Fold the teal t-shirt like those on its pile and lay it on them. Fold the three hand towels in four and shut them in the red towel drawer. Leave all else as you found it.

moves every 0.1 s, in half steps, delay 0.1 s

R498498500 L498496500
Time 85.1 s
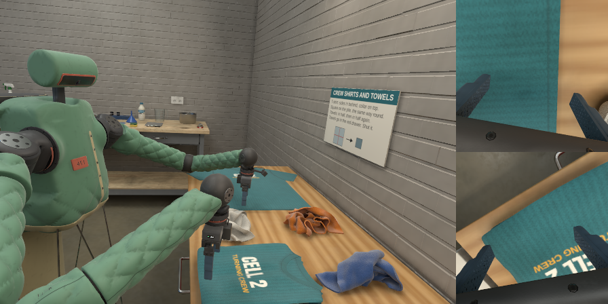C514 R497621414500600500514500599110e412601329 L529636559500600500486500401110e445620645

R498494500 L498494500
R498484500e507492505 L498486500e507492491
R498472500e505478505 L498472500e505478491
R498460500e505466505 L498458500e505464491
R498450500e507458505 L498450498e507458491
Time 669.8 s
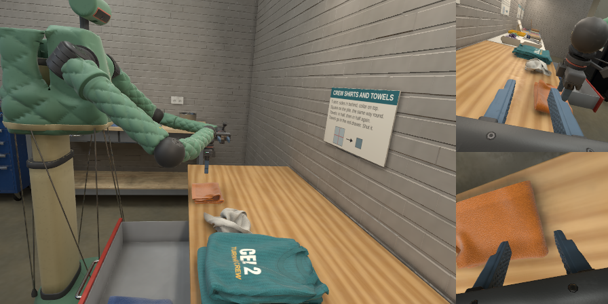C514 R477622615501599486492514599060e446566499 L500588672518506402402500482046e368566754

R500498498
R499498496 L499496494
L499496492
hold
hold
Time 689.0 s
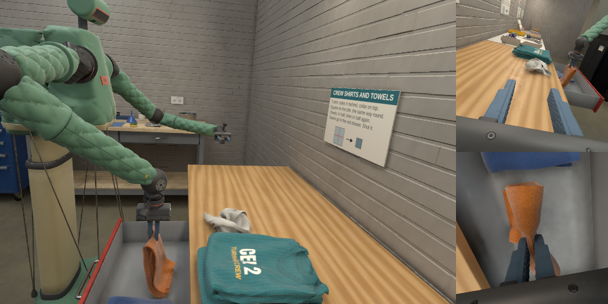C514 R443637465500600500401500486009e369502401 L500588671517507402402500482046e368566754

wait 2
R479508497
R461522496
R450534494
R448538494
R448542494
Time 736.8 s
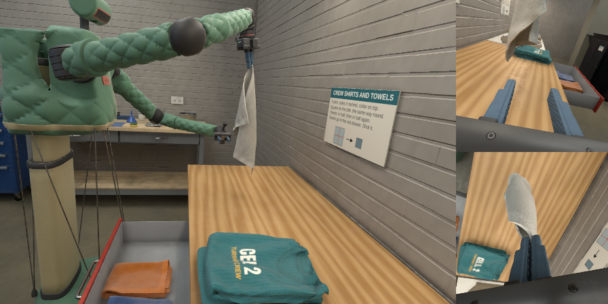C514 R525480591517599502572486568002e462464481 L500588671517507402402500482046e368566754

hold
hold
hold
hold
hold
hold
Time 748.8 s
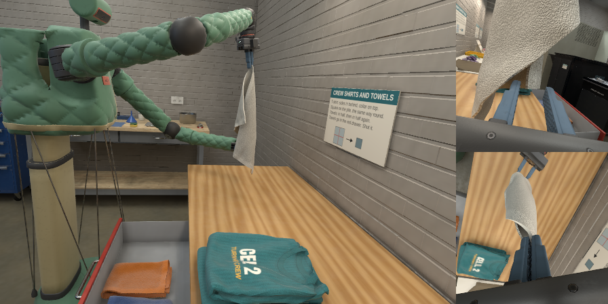C514 R525480591517599502572486568002e462463481 L520582603488483402401500512033e407581703

L492486465496500501500
L493486467
L494486473e517494477
L495488479e517492481
L496492488e516494483
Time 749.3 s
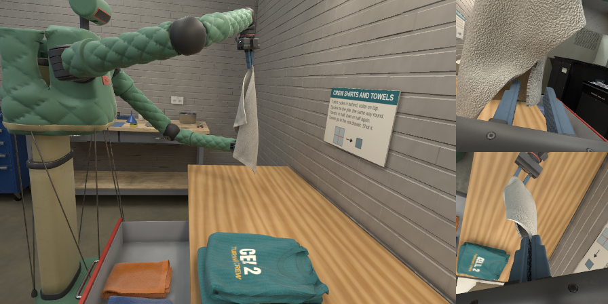C514 R525480591517599502572486568002e462463481 L519580594488481403401500512033e408583698

Le514496484
hold
hold
hold
hold
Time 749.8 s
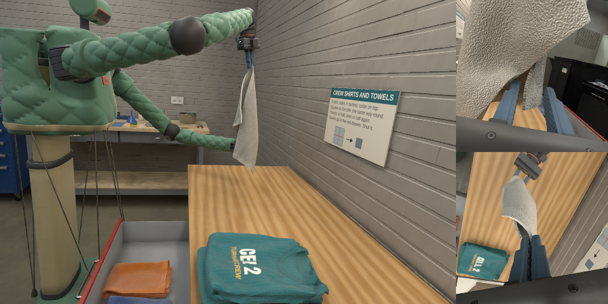C514 R525480591517599502572486568002e462463481 L519579593488481403401500512033e408583698

hold
hold
hold
hold
hold
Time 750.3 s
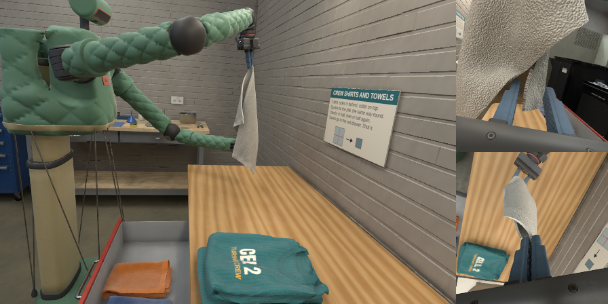C514 R525480591517599502572486568002e462463481 L519579593488481403401500512033e408583698

hold
hold
hold
hold
hold
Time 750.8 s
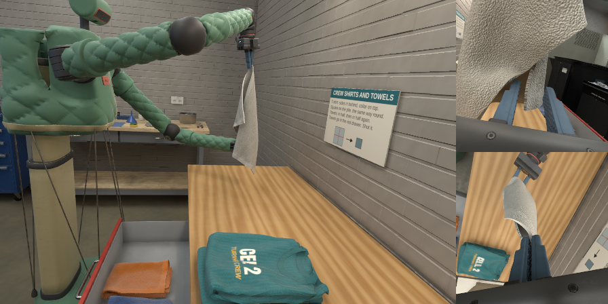C514 R525480591517599502572486568002e462463481 L519579593488481403401500512033e408583698

hold
hold
hold
hold
hold
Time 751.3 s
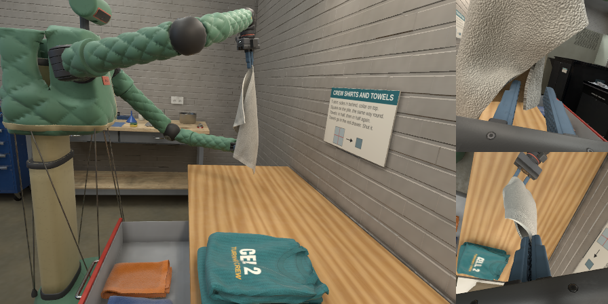C514 R525480591517599502572486568002e462463481 L519579593488481403401500512033e408583698

hold
hold
hold
hold
hold
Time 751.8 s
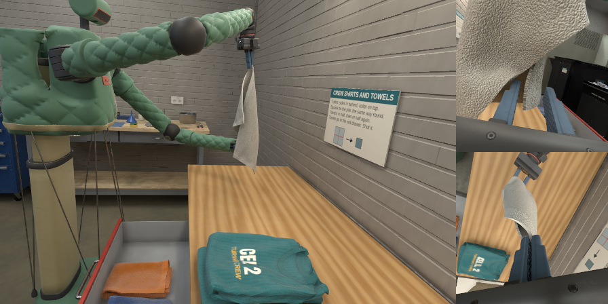C514 R525480591517599502572486568002e462463481 L519579593488481403401500512033e408583698

hold
hold
hold
hold
hold
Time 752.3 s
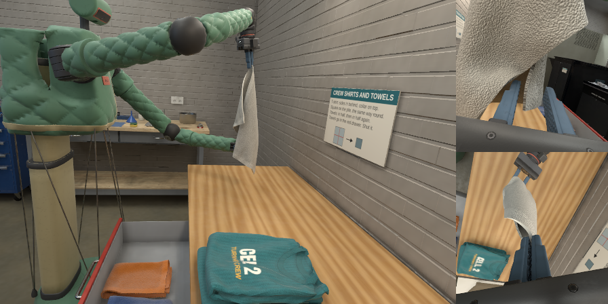C514 R525480591517599502572486568002e462463481 L519579593488481403401500512033e408583698

hold
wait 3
L496496503500500500491
L496496503500500500482
L494496503
L494496501500500500476
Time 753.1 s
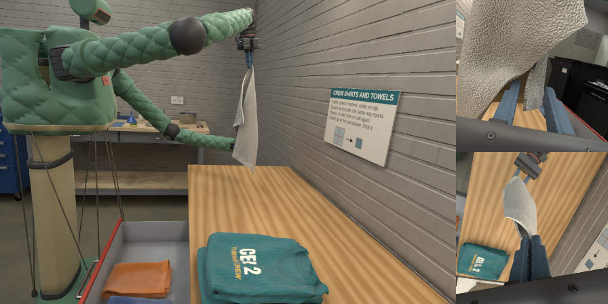C514 R525480591517599502572486568002e462463481 L519579593488481403401500512033e408583698

hold
L494496501498500500495
hold
L494498503
hold
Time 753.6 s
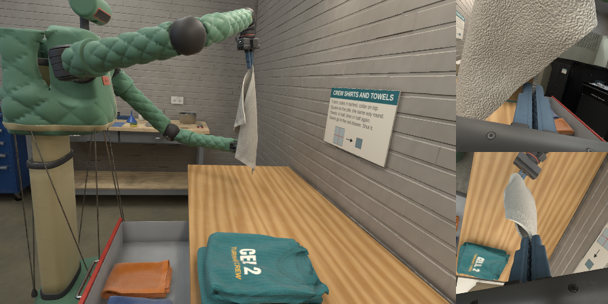C514 R525480591517599502572486568002e462463481 L518579593488480403401499512003e408583698

hold
hold
hold
hold
hold
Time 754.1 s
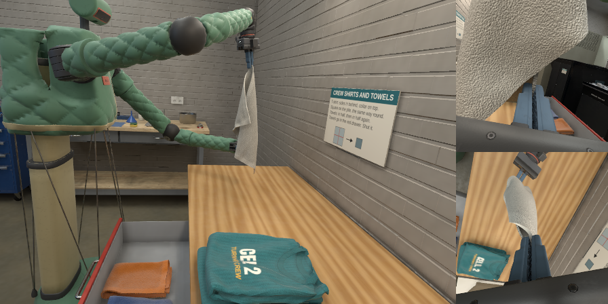C514 R525480591517599502572486568002e462463481 L518579594488480403401500512003e407583698

hold
hold
hold
hold
hold
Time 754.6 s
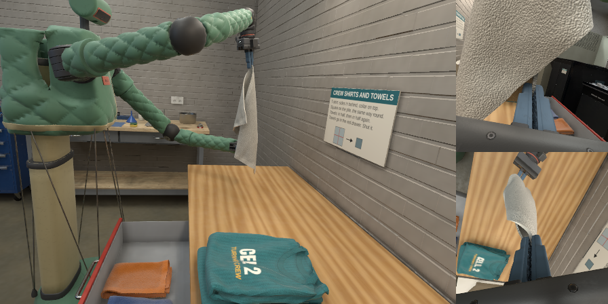C514 R525480591517599502572486568002e462463481 L518579594488480403401500512003e407583698

hold
hold
hold
hold
hold
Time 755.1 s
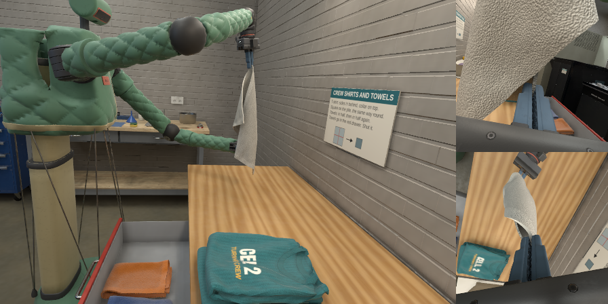C514 R525480591517599502572486568002e462463481 L518579594488480403401500512003e407583698

hold
hold
hold
hold
hold
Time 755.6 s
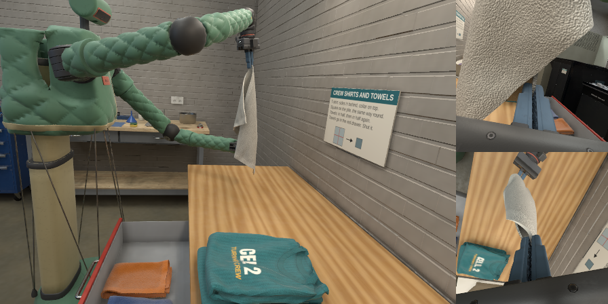C514 R525480591517599502572486568002e462463481 L518579594488480403401500512003e407583698

hold
hold
hold
hold
hold
